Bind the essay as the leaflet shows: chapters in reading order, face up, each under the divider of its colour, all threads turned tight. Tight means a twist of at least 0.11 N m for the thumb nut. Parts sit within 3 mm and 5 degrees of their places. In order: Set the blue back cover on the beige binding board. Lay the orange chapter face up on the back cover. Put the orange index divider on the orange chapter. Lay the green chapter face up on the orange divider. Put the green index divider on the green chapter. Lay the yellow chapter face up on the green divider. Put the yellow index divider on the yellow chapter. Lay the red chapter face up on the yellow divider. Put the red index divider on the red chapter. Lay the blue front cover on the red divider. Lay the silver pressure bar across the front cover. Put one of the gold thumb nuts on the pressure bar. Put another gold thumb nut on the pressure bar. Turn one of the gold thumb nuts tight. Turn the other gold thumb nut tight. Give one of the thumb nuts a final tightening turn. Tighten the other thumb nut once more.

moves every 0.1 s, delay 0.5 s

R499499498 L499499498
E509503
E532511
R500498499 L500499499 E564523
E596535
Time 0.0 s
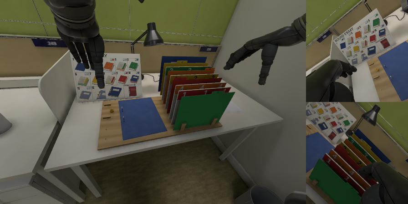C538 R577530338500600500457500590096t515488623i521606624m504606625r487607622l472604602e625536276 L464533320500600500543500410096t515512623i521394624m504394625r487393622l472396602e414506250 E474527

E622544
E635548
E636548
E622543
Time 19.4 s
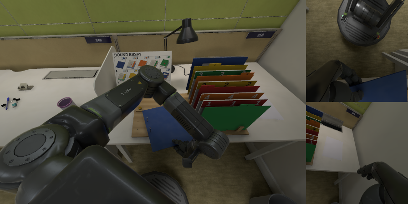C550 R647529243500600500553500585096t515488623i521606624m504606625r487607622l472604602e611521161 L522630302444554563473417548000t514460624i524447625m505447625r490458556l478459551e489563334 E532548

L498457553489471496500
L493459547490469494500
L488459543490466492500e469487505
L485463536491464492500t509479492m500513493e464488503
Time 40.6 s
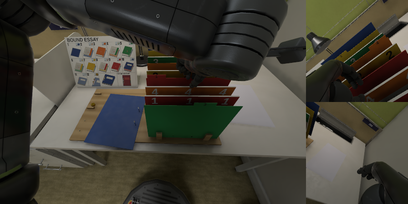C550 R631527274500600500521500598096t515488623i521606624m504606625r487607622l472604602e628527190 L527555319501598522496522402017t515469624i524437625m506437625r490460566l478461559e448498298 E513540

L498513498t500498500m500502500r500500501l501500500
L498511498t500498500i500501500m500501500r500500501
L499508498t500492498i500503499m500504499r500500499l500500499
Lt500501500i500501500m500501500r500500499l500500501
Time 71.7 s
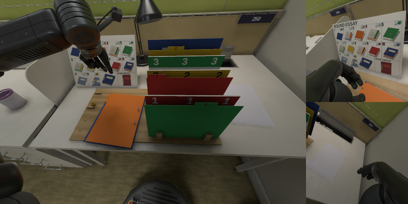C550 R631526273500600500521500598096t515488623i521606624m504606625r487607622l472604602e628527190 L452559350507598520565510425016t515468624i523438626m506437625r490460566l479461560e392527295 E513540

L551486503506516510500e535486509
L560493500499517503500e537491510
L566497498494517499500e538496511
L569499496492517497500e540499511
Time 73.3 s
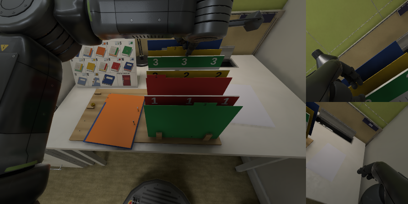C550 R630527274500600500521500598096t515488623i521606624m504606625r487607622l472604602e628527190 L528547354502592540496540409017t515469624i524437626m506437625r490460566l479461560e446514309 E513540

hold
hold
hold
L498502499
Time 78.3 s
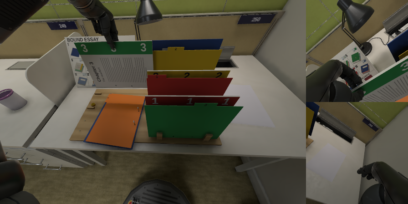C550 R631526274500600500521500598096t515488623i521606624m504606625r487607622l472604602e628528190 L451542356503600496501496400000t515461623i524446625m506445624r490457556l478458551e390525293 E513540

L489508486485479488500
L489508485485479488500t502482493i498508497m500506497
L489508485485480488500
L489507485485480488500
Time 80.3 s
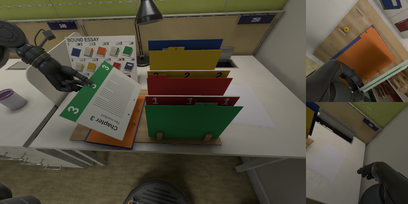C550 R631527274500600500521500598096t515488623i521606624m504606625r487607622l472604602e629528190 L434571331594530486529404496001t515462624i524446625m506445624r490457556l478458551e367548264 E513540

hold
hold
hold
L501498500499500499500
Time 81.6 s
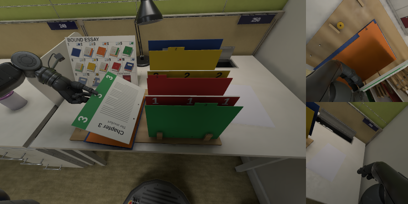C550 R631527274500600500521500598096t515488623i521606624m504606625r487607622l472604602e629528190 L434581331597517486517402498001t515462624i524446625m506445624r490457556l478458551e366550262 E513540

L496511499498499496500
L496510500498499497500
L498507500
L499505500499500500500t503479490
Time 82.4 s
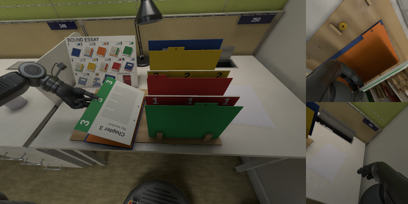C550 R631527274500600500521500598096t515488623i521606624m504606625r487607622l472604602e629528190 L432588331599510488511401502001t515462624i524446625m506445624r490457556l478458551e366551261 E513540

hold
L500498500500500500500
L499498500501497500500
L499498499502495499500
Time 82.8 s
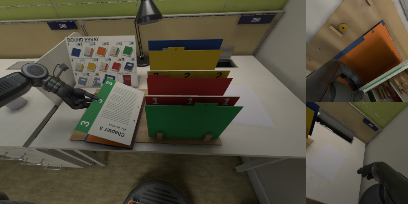C550 R631527274500600500521500598096t515488623i521606624m504606625r487607622l472604602e629528190 L432589331598511483512401504001t515461623i524446625m506445624r490457556l478458551e366551263 E513540

L499498498503495499500
L498498498503495500500
L497500499502497501500
L496502500500499502500
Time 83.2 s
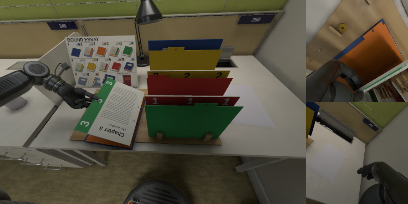C550 R631527274500600500521500598096t515488623i521606624m504606625r487607622l472604602e629528190 L431589331598511484512401504001t515461623i524446625m506444624r490457556l478458551e366551263 E513540

L497504501499502503500
L496507502499503504500
L495512501500503505500
L494517501501501506500
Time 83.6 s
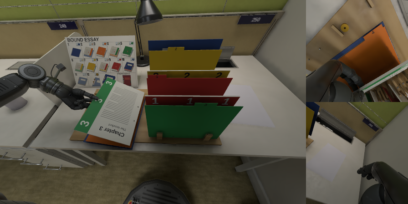C550 R631527274500600500521500598096t515488623i521606624m504606625r487607622l472604602e629528190 L431589331599513490513401501001t516461623i524446625m506445624r490457556l478458551e365550259 E513540

L495521500501500506500
L496521500501499505500
L498513500
L500504499500500501500t502482492i497510496m500507497
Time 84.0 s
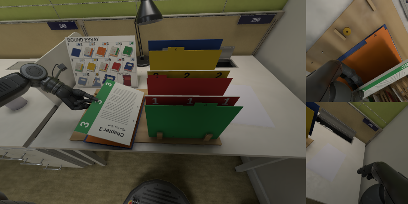C550 R631527274500600500521500598096t515488623i521606624m504606625r487607622l472604602e629528190 L429594331597520486520402501000t516460623i524446625m506444625r490457556l478458551e366551261 E513540

hold
hold
L500501500500500502500
L499504500501500504500
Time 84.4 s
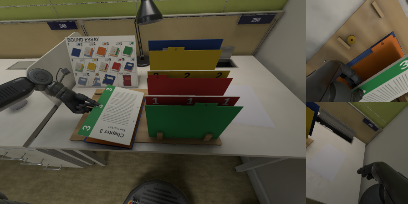C550 R631527274500600500521500598096t515488623i521606624m504606625r487607622l472604602e629528190 L428601331596525488525403500000t516459623i524445625m506444625r490457556l478458551e366551262 E513540

L498507500501500506500
L498509500501499507500
L498511500501499508500
L498510500502500509500
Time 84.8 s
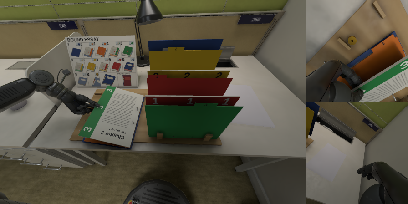C550 R631527274500600500521500598096t515488623i521606624m504606625r487607622l472604602e629528190 L427602331596527487527404500000t516459623i523445625m507444625r490457556l478458551e366551262 E513540

L499509500501500509500
L500506500501500508500t502487495i499508497m499506497
L499502500t501496499i500503499m500502499
Lt500501500i499500500m500500499
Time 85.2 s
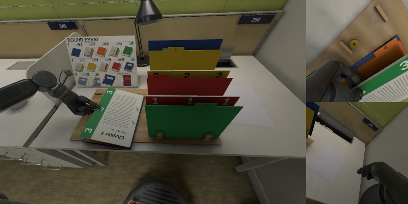C550 R631527274500600500521500598096t515488623i521606624m504606625r487607622l472604602e629528190 L426607332592538489538408499000t516459622i523445625m507444625r490457556l478458551e366551263 E513540

L498497500t500502500i499499500m500499500
L497497500t500502500i499499500m500499500
L496497500t500503500i500498499m500498499
L494498501t500502500
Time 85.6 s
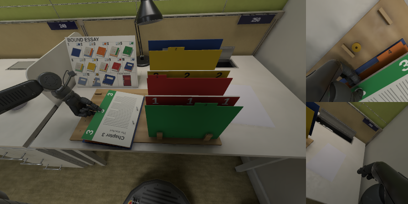C550 R631527274500600500521500598096t515488623i521606624m504606625r487607622l472604602e629528190 L426610332588546489546411497001t516459623i524443626m507442626r490457556l478458551e366552263 E513540

L492499501t500501500
L490499501
L489499502
L488499502m500501500
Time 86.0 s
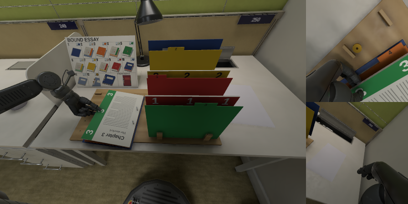C550 R631527274500600500521500598096t515488623i521606624m504606625r487607622l472604602e629528190 L425609332588546489546411497007t516462622i523440626m507439625r490457556l478458551e366551263 E513540

L492499501t500501500r500501502l500501501
Lt500503501i501499500r500502505l501502505
Lt500504501m499500500r500501504l500501503
Lt500503501r500503504l501502505
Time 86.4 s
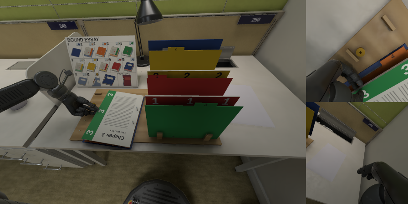C550 R631527274500600500521500598096t515488623i521606624m504606625r487607622l472604602e629528190 L421609333588546489546411497008t516462622i523440625m507439625r490457556l478458551e366551262 E513540

Lt500502501r500502504l500500503
hold
L500500500l500500502
Lt500501500r500500502
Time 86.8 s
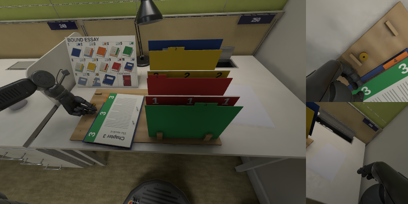C550 R631527274500600500521500598096t515488623i521606624m504606625r487607622l472604602e629528190 L419609333588546489546411497011t515465623i524439625m507439625r490458560l478459554e366551262 E513540

L500500500
hold
Lr500499501l501500501
hold
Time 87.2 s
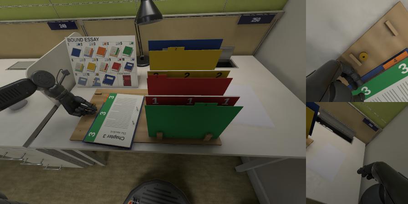C550 R631527274500600500521500598096t515488623i521606624m504606625r487607622l472604602e629528190 L419609333588546489546411497012t515467624i524439625m506439625r490460564l478460558e366551262 E513540

L499492500500500501500m500499500l501501501
L497480500501500501500
L499470500503502503500t500501500i500499500m500498500
L504464499505504507500
L512465498508507512500
L520468496512510516500
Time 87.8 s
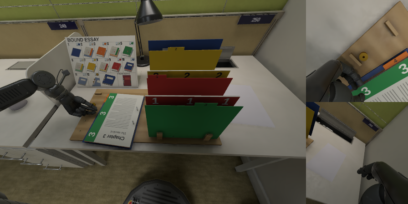C550 R631527274500600500521500598096t515488623i521606624m504606625r487607622l472604602e629528190 L419609333588546489546411498013t515467624i524439625m506439625r490460566l479460559e366551262 E513540

L527472495515512520500
L530474494516513521500
L530475494517513521500
L531475494517513522500e511490526
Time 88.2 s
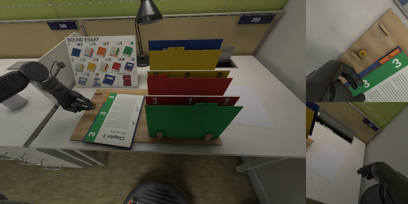C550 R631527274500600500521500598096t515488623i521606624m504606625r487607622l472604602e629528190 L419596333584553488553415491015t515468624i524438625m506437625r490460566l479461560e366550261 E513540

L531475493516513522500
L530475493516513522500
L530476492516513522500
L531477492517513522500e529477536
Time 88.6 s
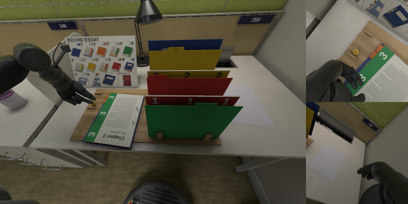C550 R631527274500600500521500598096t515488623i521606624m504606625r487607622l472604602e628528190 L429586331562578490570439463016t515468624i524438625m506437625r490460566l479461560e368548268 E513540

Re500500499 L531478492516513521500e532468532
L530477492516513521500e537459527
L529478492516513522500e540449520
L529479492516513522500e545441512
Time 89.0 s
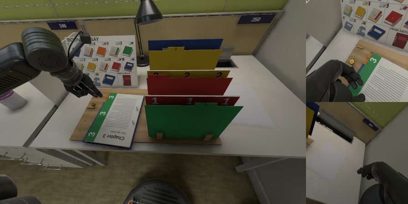C550 R631527274500600500521500598096t515488623i521606624m504606625r487607622l472604602e628528190 L441576328532595503575476438016t515468624i524438625m506437625r490460566l479461560e377542282 E513540

L530479491516513521500e550440505
L532480490514513519500e553446500
L537484487510514515500e555451494
L544489483505515509500e554454486
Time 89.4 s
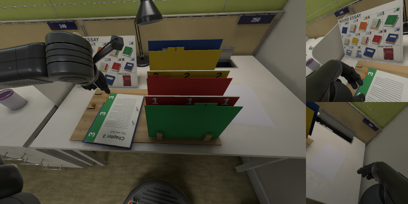C550 R631527274500600500521500598096t515488623i521606624m504606625r487607622l472604602e628528190 L453566326503597523563516424016t515468624i524438625m506437625r490460566l479461560e392525294 E513540

L551493479500515504500e553460482
L558496476496515500500e548473487
L562497475493516498500e543487495
L563499476491516497500e538496500
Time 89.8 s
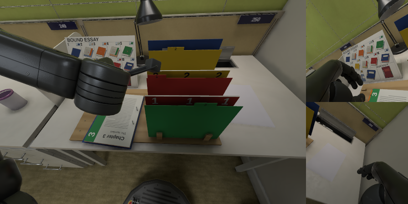C550 R631527274500600500521500598096t515488623i521606624m504606625r487607622l472604602e628527190 L466557323481587546537549421016t515468624i524438625m506437625r490460566l479461560e414501295 E513540

L562501477492515497500e539500502
L558503480493513497500e539504503
L550505484495510497500t500501500i500499500e537505502
L540508490497506498500
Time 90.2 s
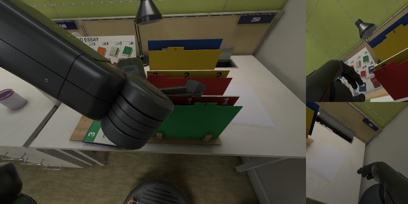C550 R631527274500600500521500598096t515488623i521606624m504606625r487607622l472604602e628527190 L493555313488587548514549414016t515468624i524438625m506437625r490460566l479461560e436489290 E513540

L525507495498503498500
L511504498
hold
hold
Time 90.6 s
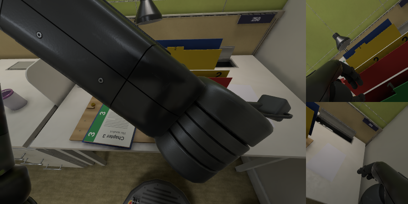C550 R631527274500600500521500598096t515488623i521606624m504606625r487607622l472604602e628527190 L519557304499591540498540409016t515469624i524438625m506437625r490460566l479461560e453489290 E513540

hold
hold
hold
L498499500
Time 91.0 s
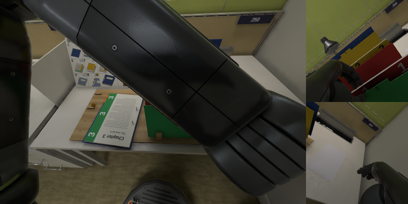C550 R630527274500600500521500598096t515488623i521606624m504606625r487607622l472604602e627527190 L526559303501592539497539408017t515469624i524437625m506437625r490460566l479461560e458491291 E513540

hold
hold
L498499500
hold
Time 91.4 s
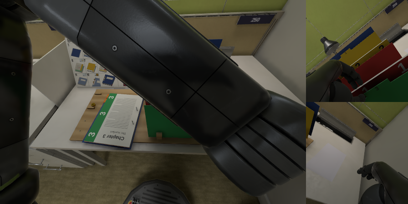C550 R631527274500600500521500598096t515488623i521606624m504606625r487607622l472604602e628528190 L526559303502592539497539408017t515469624i524437625m506437625r490460566l479461560e458491291 E513540

hold
L499503499t500496499i500502499m500502499r500500499l500500499
L499507499t500499500i500501500m500501500r500500499
L499510499t500498500
L499512498t500501501m500500501r500500501
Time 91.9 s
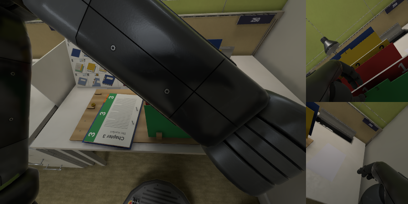C550 R631527274500600500521500598096t515488623i521606624m504606625r487607622l472604602e628528190 L525559303502592539497539408017t515469624i524437625m506437625r490460566l479461560e458491291 E513540

L499513498t500498500m500501500
L499513498501500500500t501493498i499503499m500504499r500500498l500499499e510510506
L499511498t500497500i500504500m500503500r500499500l500500501e509513509
L499509497t500496499i500502499m500502499r500500499l501500500e508512508
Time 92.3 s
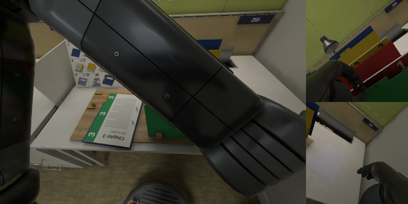C550 R631527274500600500521500598096t515488623i521606624m504606625r487607622l472604602e628528190 L525562303502592539497539408014t515468624i524438625m506438625r490460565l479461559e459492292 E513540

L499504497t499503502i500499501m500500501r500500501l500500501e505506504
L498501498t500499500i499500500m500501500
Lt501493498i499504499m500504499r500500499l500500499
Lt500497500i500504500m500503500r500500501l501500500
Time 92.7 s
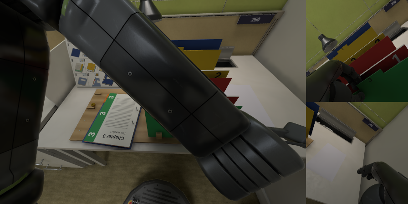C550 R630527274500600500521500598096t515488623i521606624m504606625r487607622l472604602e628527190 L525567302502592539497539408007t516463623i523440625m506441625r490460565l479461559e463496294 E513540

Lt500498501m500504501r500500501
Lt499505501i501502501m500498501r500500501l500500501
Li501504500
Li500505500
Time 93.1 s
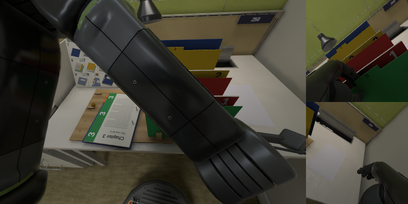C550 R630527274500600500521500598096t515488623i521606624m504606625r487607622l472604602e628527190 L525568301502592540496540408002t516460623i523443624m506444624r490460565l479461559e464498295 E513540

Lt500497499i499501499m500502499
Lt501488497i499503498m500507498r500500498l500500498
Lt502481494i498506497m499510496r500500497l501500497
Lt502482493i498508496m499508496r500500497
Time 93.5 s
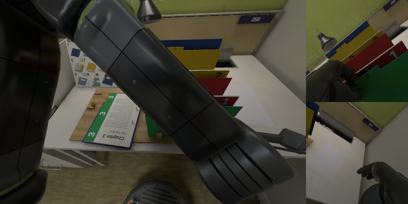C550 R630527274500600500521500598096t515488623i521606624m504606625r487607622l472604602e628527190 L525568301502592539497540408004t515463624i524445625m506443625r490460566l479461560e464498295 E513540

Li498510496r500500497l501499497
L499499500t502484494m500507496r500500497
Lr500500497l500500498
Lr500500497l500500498
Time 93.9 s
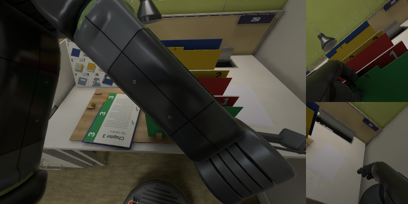C550 R630527274500600500521500598096t515488623i521606624m504606625r487607622l472604602e628527190 L525568301502592539497539408000t515460623i523447625m506446624r490460565l479461558e464498295 E513540

L499498500499500500500
L498493501492500500500i498509497r500499497l500499498
L497486502485500501500
L494480504479501501500
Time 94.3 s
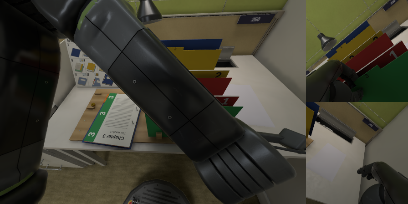C550 R630527274500600500521500598096t515488623i521606624m504606625r487607622l472604602e628527190 L525568301502592539497539408000t515460623i524447625m506447624r490460561l479460555e464498295 E513540

L490476504477501501500r499499499l500499498
L480473505480500501500
L469473504486500500500
L454477504493500500500r500499499e447500497
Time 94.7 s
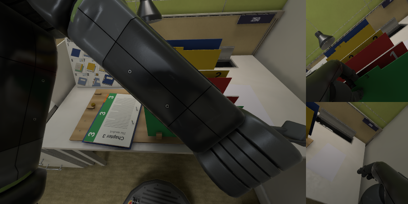C550 R630527274500600500521500598096t515488623i521606624m504606625r487607622l472604602e627527190 L525565301501597525496525403000t515459623i524448625m506447624r490459558l479459552e458498297 E513540

L441482504e439502492
L432486504e432509488
L429489504e428516484
L428491504e428523478
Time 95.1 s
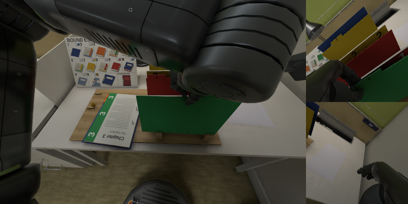C550 R630527274500600500521500598096t515488623i521606624m504606625r487607622l472604602e628527190 L517556302500600500496500400000t515460624i524448625m506448623r490458557l478458551e440501301 E513540

L428492504e430530472
L428492504e434536466
L430492504500499500500e441539461
L438494506498496499500e454536464
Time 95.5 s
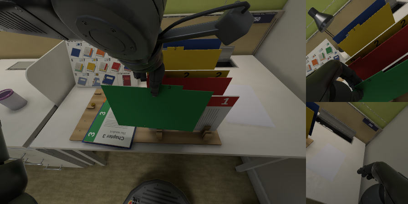C550 R631527274500600500521500598096t515488623i521606624m504606625r487607622l472604602e628528190 L486549304501600499496499400000t515460624i524449625m506447623r490458556l478458551e411505296 E513540

L450496509495492497500
L465499513491487494500
L478503515489482492500
L486506516487479491500
